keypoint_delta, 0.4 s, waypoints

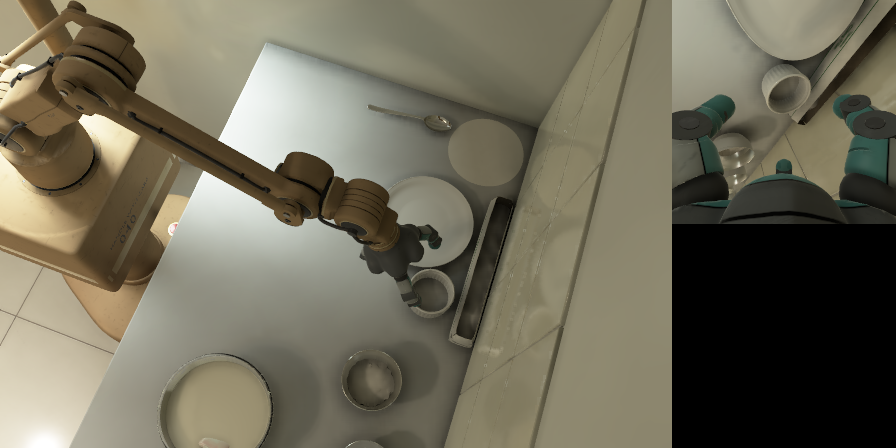R 134 1164 364, 41 90 -15, 84 -44 -31, 108, tips 0 -64 120, 56 32 120, -56 32 120. Camera 2203, 0 93 36, 100 -1 0

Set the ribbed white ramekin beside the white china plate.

R430464526512502495512482495t500500500i500501500m499501500
